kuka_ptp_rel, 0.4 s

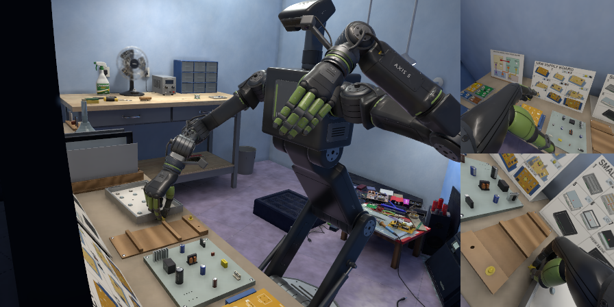R joints 46 27 -62 95 29 -68 41, 527 -67 18, -1 -1 -100, 95 32 -1, 0, tips 15 37 124, 16 55 125, 6 43 69, -10 40 61, -21 40 55. L joints 65 77 -25 126 72 -93 91, 438 329 388, 36 -42 -84, -76 -65 1, 96, tips 15 12 123, 21 -106 124, 4 -106 125, -13 -107 122, -28 -104 102. Torso joints 410. Base. Camera 919 828 513, -55 -78 -29, -82 56 5

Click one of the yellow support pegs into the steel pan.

R: PTP_REL {A1 0.64, A2 0.17, A3 0.40, A4 0.93, A5 0.66, A6 -1.22, A7 -0.04}
R: GRIP(0.1)
R: SET_middle({middle_x 0.0, middle_y 0.1, middle_z -2.8})
R: SET_ring({ring_x 0.1, ring_y -0.2, ring_z -1.6})
R: SET_little({little_x -0.4, little_y -0.5, little_z -1.1})
